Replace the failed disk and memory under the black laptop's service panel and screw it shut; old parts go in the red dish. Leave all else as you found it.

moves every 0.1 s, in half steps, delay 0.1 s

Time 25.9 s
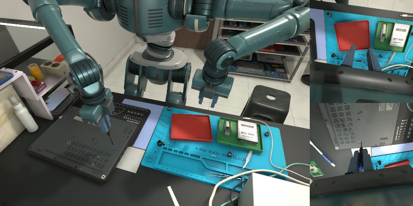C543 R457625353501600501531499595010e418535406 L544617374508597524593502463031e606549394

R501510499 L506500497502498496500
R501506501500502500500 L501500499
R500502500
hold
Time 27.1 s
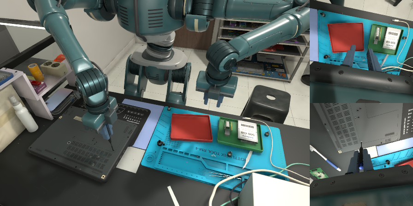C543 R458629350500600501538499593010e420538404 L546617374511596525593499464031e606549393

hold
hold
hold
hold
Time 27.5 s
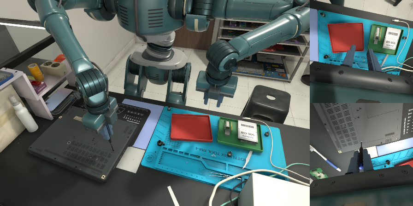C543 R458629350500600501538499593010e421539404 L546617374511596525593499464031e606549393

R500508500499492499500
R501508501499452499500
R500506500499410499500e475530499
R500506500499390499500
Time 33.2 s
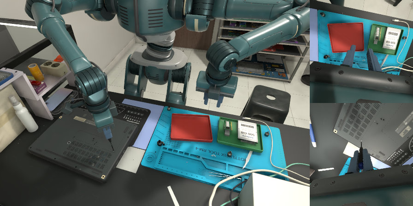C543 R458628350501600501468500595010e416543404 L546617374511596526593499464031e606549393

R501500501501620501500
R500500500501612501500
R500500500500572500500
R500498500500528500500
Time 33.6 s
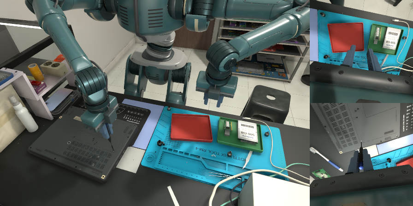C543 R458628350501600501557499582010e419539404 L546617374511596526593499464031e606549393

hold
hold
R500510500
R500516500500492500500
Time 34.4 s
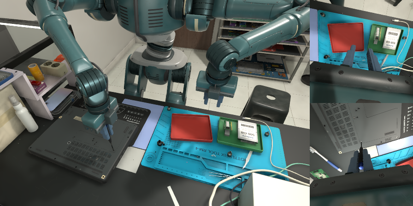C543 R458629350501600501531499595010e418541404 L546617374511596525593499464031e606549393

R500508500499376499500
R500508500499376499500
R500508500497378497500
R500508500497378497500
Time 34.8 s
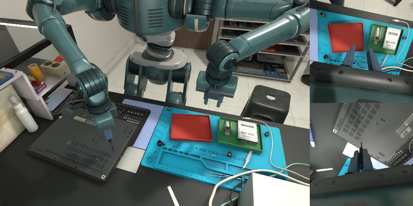C543 R458629350500600501437499578010e415545404 L546617374511596525593499464031e606549393

R501508499499378499500
R501508499499376499500
R500508500497378497500
R500508500499376496500
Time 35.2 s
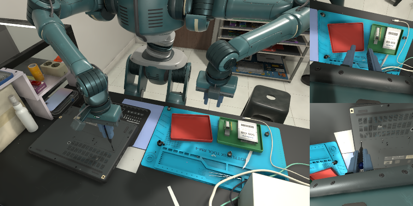C543 R458629350500600501400500501010e413549404 L546617374511596525593499464031e606549393

R500508500500376497500e494510503
R501508499499378499500
R501508501499376499500
R500508500497376497500
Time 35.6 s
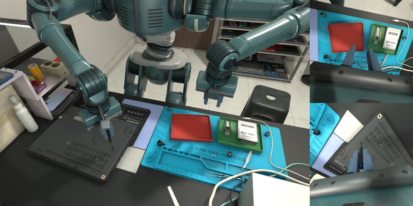C543 R458629350500600501437500423010e412551404 L546617374511596525593499464031e606549393

R500508500499378496500
R500508500500378497500
R500508500499376499500
R500508500499376499500
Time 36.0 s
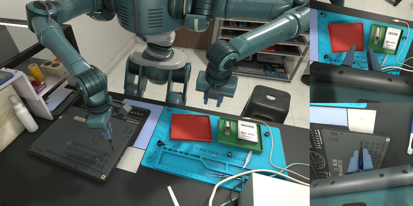C543 R458629350500600501520501402010e411553405 L546617374511596525593499464031e606549393

R500508500499378499500
R499508501499378499500e497508500
R499508501500376497500e494506503
R497508500500378497500e497506503
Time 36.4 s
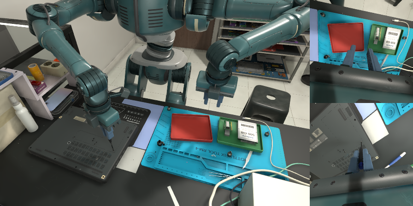C543 R458629350500600501583500444010e410555405 L546617374511596525593499464031e606549393

R499508499499378499500
R500506500499386499500
R500500500499426499500
R500492500499480499500
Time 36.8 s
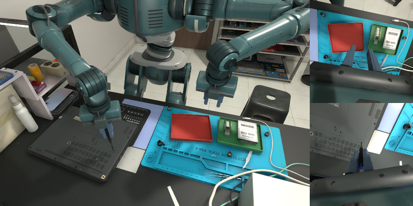C543 R458629350500600501594499534010e410556405 L546617374511596525593499464031e606550394

R500492500500542500500
R500494500501592501500
R500500500501616501500
R500500500501620501500
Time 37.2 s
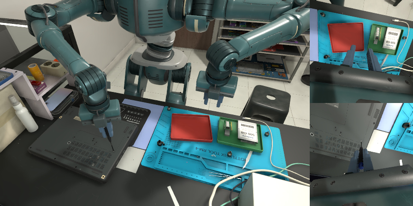C543 R458628350501600501600499506010e410555405 L546617374511596525593499464031e606550394

R500500500501620501500
R501498499501620501500e504488499
R501500499501620501500 Le499498499
R500502500501620501500
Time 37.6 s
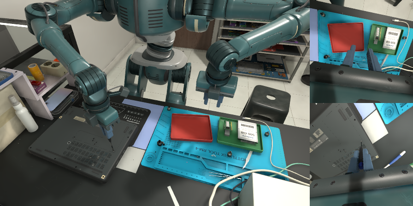C543 R458628350501600501567500426010e410553405 L546617374511596526593499464031e606549393

R500502500501622501500e503490500
R500498500501620501500
R500500500501620501500
R500500500501620501500
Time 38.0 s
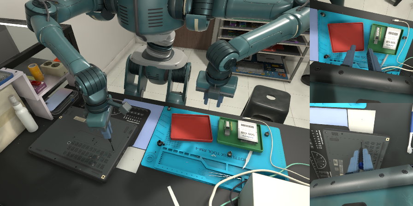C543 R458628350501600501474501403010e411551405 L546617374511596525593499464031e606549393

R500500500501620501500e507484499
R500500500500620503500
R500500500501620501500
R500500500501620501500
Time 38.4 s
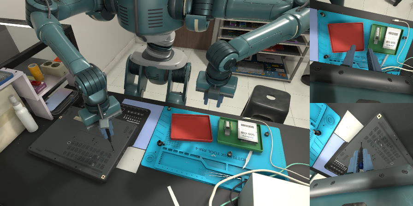C543 R458628350501600500414501448010e412549404 L546617374511596526593499464031e606550393

R499500499501620501500
R500498500501620501500
R500498500501620501500
R500500500501620501500e513480499
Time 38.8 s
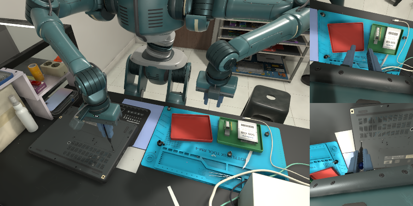C543 R458628350501600500406501534010e414546404 L546617374511596526593499464031e606550393

R500500500501622501500
R500500500501622501500
R499500501501620501500
R499500501501618501500
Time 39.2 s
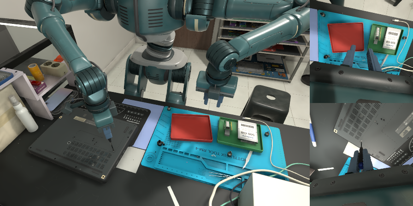C543 R458628350501600500467500594010e416542404 L546617374511596526593499464031e606550393

R501500501501620501500
R500500500501612501500
R500500500501572501500
hold
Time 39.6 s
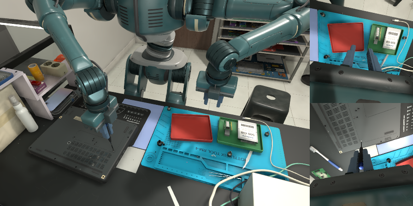C543 R458628350500600500556500583010e420538404 L546617374511596526593499464031e606550393

R500500500
hold
R500502500
R500508500
R500514500500492500500
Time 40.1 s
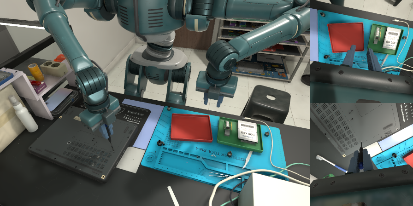C543 R458628350500600500560500580010e420538404 L546617374511596526593499464031e606550393

R500512500500452500500
R500508500499406499500
R499508499500384497500
R500508500500378497500
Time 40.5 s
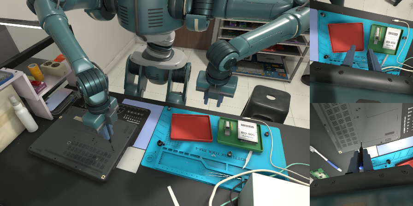C543 R458629350500600501519499598010e418542404 L546617374511596525593499464031e606549393

R500508500499378499500
R500508500499378499500e490516501
R500508500499378499500e490516501
R500508500499378499500e490516501
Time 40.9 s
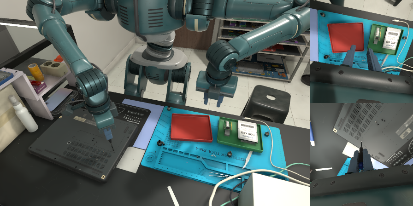C543 R458629350500600501436499577010e415545404 L546617374511596525593499464031e606550393

R500508500499378499500e489516502
R500508500500378497500e490520501
R499508499500378497500e489520502
R500508500499378499500e493514501
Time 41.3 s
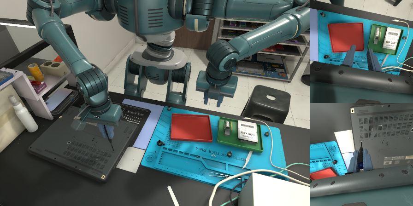C543 R458629350500600501400500500010e414548404 L546617374511596525593499464031e606550393

R500508500499378499500
R500508500499378499500
R499508501500378497500
R499508501499378496500
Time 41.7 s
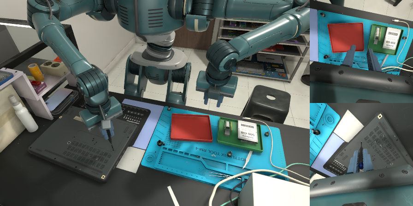C543 R458629350500600501437501422010e412551404 L546617374511596525593499464031e606550393

R499508501497378497500
R500508500499376499500
R500508500499378499500
R500508500499378499500e500504500
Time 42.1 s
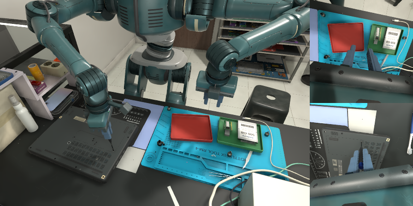C543 R458629350500600501520501402010e411553405 L546617374511596525593499464031e606550393

R500508500499378499500 Le500498500
R500508500499378499500
R499508499499376499500
R499508499500378497500
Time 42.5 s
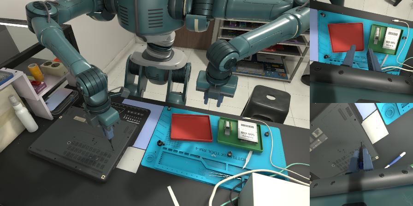C543 R458629350500600500589500454010e411554405 L546617374511596525593499464031e606549393

R499508499499378499500
R500506500499386499500
R500500500499426499500
R500492500500480500500
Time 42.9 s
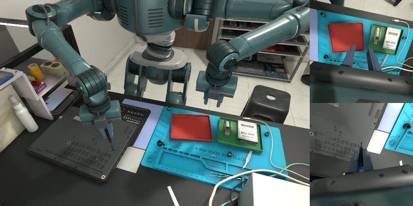C543 R458629350500600501594499534010e410556405 L546617374511596526593499464031e606549393

R500492500500544500500
R500494500500592500500
R500500500501614501500
R500500500501620501500
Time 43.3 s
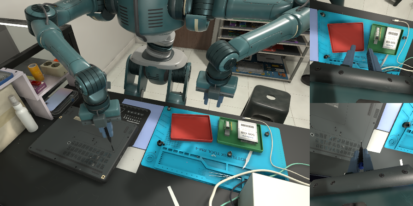C543 R458628350501600500600499494010e410554405 L546617374511596526593499464031e606549393

R500500500501620501500
R500500500501622501500e503488500
R500500500501620501500
R501500499500620503500
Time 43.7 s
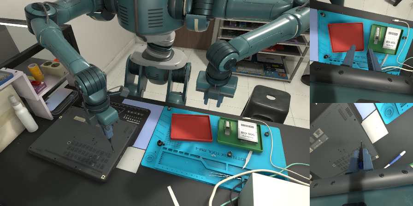C543 R458628350501600501559500419010e411552405 L546617374511596526593499464031e606549393

R500500500501620501500
R500500500501620501500
R500500500501622501500e506484500
R501500499500620503500
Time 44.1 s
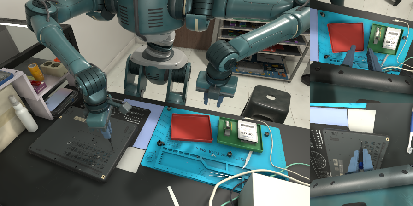C543 R458628350500600501475501403010e412550405 L546617374511596526593499464031e606549393

R500498500500620503500
R500500500501622501500
R500500500501622501500
R500500500501620501500
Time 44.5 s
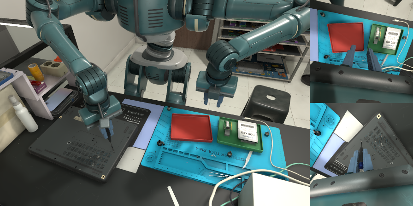C543 R458628350500600501414501449010e413548404 L546617374511596526593499464031e606549393

R499500499500620503500
R500500500501618501500e510484499
R500500500501620501500
R500500500500622503500
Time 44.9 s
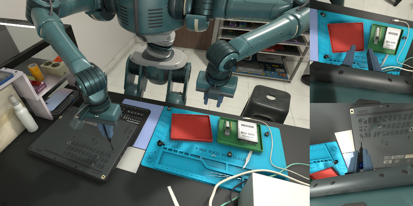C543 R458628350500600501406500534010e414546404 L546617374511596526593499464031e606549393

R499500501500620503500
R499500501501620501500
R500500500501622501500
R500500500501622501500e517478501
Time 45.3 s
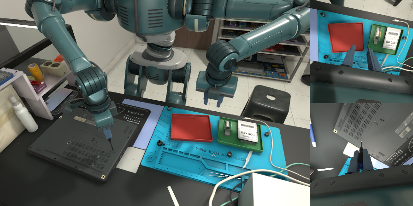C543 R458628350500600501467499594010e416542404 L546617374511596526593499464031e606550393

R500500500501620501500
R500498500501612501500
R501500501500570500500
R500500500500526500500
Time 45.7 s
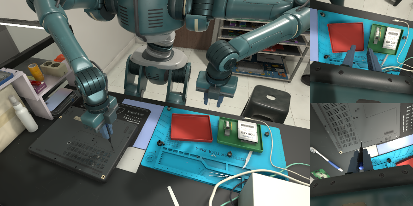C543 R458628350500600501551499586010e420538404 L546617374511596526593499464031e606549393

hold
hold
hold
hold
R501508501
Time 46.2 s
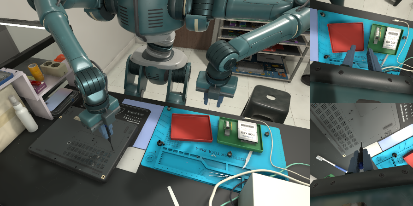C543 R458628350501600501560499580010e420538404 L546617374511596526593499464031e606549393

R501514501500492500500
R500512500499450499500
R500508500499406499500
R500508500499384499500
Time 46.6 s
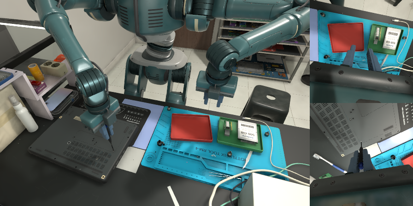C543 R458629350501600501540499592010e419540404 L546617374511596525593499464031e606549393

R500508500499380499500
R499508499499378499500
R499508499500378497500
R500508500499378496500
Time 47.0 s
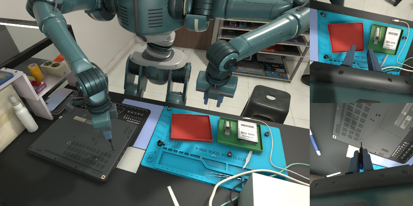C543 R458629350500600501465499594010e417543404 L546617374511596525593499464031e606549393

R500508500497378497500
R501508499499378499500
R501508499500378497500e493516501
R500508500500378497500e494514500
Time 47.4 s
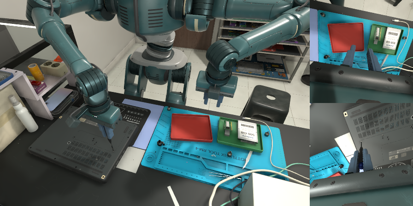C543 R458629350500600501406500533010e414547404 L546617374511596525593499464031e606549393

R501508501499380496500e490516501
R501508501499378496500e490518501
R501508501500378497500e491516502
R501508501500378497500e496512501
